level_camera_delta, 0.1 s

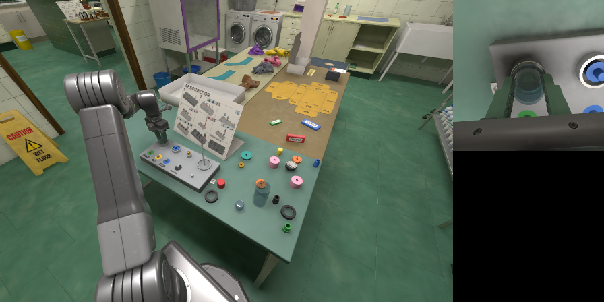R -333 618 704, 0 100 0, 85 0 -53, 35. Base. Head -52 45. Camera 696, 0 71 70, 100 0 0

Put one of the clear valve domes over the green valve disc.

R500502499500500500494
